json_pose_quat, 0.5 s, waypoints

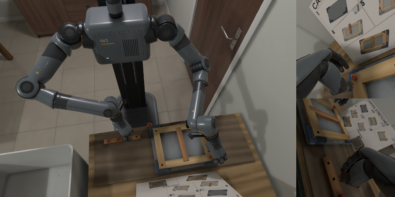R 435 -30 84, 11 -12 -99, 80 60 2, 7, tips 16 34 124, 24 56 126, 6 59 124, -13 51 121. L 596 406 96, -4 15 -99, -94 -34 -1, 35, tips 16 -21 123, 26 -72 124, 6 -73 124, -15 -73 121. Base. Camera 808 78 1065, -52 3 -85, 10 99 -3
{"right": {"position": [0.435, -0.030, 0.084], "rotation": [0.075, 0.444, 0.892, -0.028], "gripper": 0.007, "thumb": [0.016, 0.034, 0.124], "index": [0.024, 0.056, 0.126], "middle": [0.006, 0.059, 0.124], "ring": [-0.013, 0.051, 0.121]}, "left": {"position": [0.596, 0.406, 0.096], "rotation": [0.049, -0.816, 0.573, 0.061], "gripper": 0.035, "thumb": [0.016, -0.021, 0.123], "index": [0.026, -0.072, 0.124], "middle": [0.006, -0.073, 0.124], "ring": [-0.015, -0.073, 0.121]}, "base": [0.000, 0.000, 0.000]}

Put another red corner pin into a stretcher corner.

{"right": {"position": [0.568, 0.107, 0.116], "rotation": [0.074, 0.458, 0.886, -0.029], "gripper": 0.000, "thumb": [0.017, 0.040, 0.123], "index": [0.024, 0.052, 0.124], "middle": [0.006, 0.058, 0.124]}, "left": {"position": [0.596, 0.407, 0.096], "thumb": [0.017, -0.020, 0.123], "index": [0.025, -0.072, 0.124]}}
